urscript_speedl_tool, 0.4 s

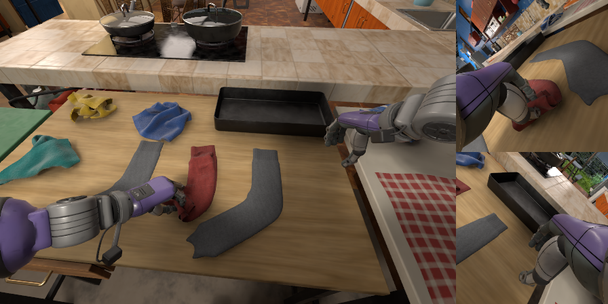R 260 353 312, 0 100 0, -19 0 98, 50, tips 15 15 124, 21 79 125, 4 80 125, -13 80 122. L -132 478 240, 23 95 23, -67 33 -67, 7, tips 16 -36 124, 21 -57 125, 4 -58 125, -12 -52 122. Base. Head 0 49. Camera 1305, 0 75 66, 100 0 0

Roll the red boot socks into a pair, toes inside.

speedl(in_tool([0.000, 0.000, 0.000, 0.00, 0.00, 0.00]), a=5) # right
rq_move(123) # right
set_thumb([0.000, 0.000, 0.000]) # right
set_index([0.000, 0.000, 0.000]) # right
set_middle([0.000, 0.000, 0.000]) # right
set_ring([0.000, 0.000, 0.000]) # right
speedl(in_tool([0.000, -0.001, -0.010, -0.37, -0.01, 0.00]), a=5) # left
rq_move(243) # left
set_thumb([0.001, 0.003, 0.001]) # left
set_index([-0.001, -0.003, 0.002]) # left
set_middle([-0.001, 0.001, 0.002]) # left
set_ring([0.000, 0.000, 0.000]) # left
set_base([0.000, 0.000, 0.000])
set_head([0.00, 0.00])
